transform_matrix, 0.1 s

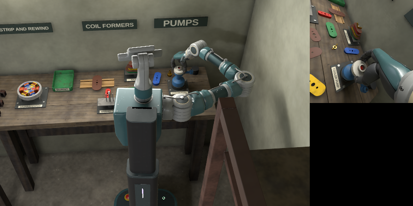R 535 -178 138, -1 0 -100, 65 76 -1, 52, tips 15 12 124, 24 78 125, 7 80 125, -10 40 59, -21 39 54. Base. Camera -1061 -71 1545, 69 1 -73, 3 -100 1
matrix: -0.762 0.647 -0.012 0.535 0.647 0.762 -0.004 -0.178 0.006 -0.011 -1.000 0.138; gripper: 0.052; thumb: 0.015 0.012 0.124; index: 0.024 0.078 0.125; middle: 0.007 0.080 0.125; ring: -0.010 0.040 0.059; little: -0.021 0.039 0.054
base: 0.000 0.000 0.000

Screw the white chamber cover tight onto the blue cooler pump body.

matrix: -0.457 0.890 -0.005 0.535 0.890 0.457 -0.007 -0.179 -0.004 -0.008 -1.000 0.137; gripper: 0.037; thumb: 0.017 0.032 0.121; index: 0.023 0.067 0.123; middle: 0.006 0.067 0.122; ring: -0.010 0.041 0.057; little: -0.021 0.040 0.052
